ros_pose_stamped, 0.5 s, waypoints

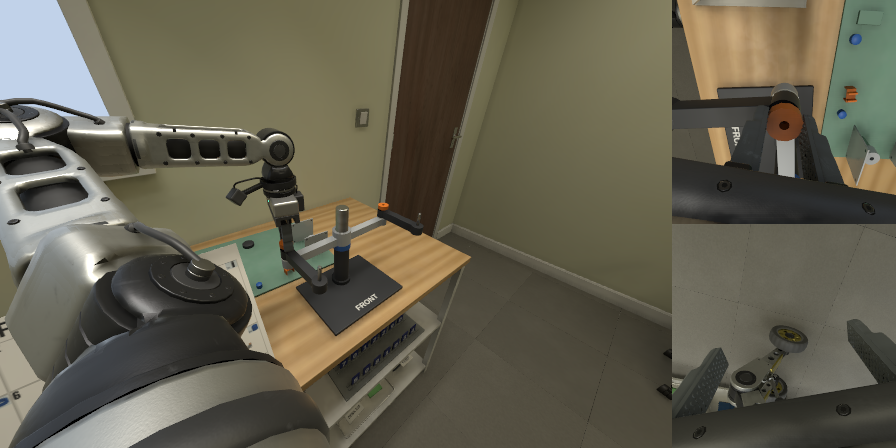R 101 -499 792, 0 0 -100, -87 -50 0, 110. L 243 487 1004, 0 0 -100, 21 98 0, 29. Base. Head 55 30. Camera 92 74 1295, 50 71 -50, 82 -57 0
right_pose: {position: {x: 0.1007, y: -0.4994, z: 0.7921}, orientation: {x: 0.866, y: -0.500, z: 0.000, w: 0.002}}
right_gripper: {position: 0.1100}
left_pose: {position: {x: 0.2429, y: 0.4873, z: 1.0038}, orientation: {x: -0.103, y: -0.995, z: -0.001, w: 0.000}}
left_gripper: {position: 0.0288}
base: {forward: 0.0000, left: 0.0000, turn_left: 0.000}
head: {pan: 0.960, tilt: 0.522}

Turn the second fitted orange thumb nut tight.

right_pose: {position: {x: 0.1002, y: -0.4990, z: 0.7919}, orientation: {x: 0.866, y: -0.500, z: -0.001, w: 0.002}}
left_pose: {position: {x: 0.2423, y: 0.4871, z: 1.0042}, orientation: {x: -0.617, y: -0.787, z: -0.001, w: 0.000}}
left_gripper: {position: 0.0229}
base: {forward: 0.0004, left: 0.0000, turn_left: 0.000}
head: {pan: 0.956, tilt: 0.523}
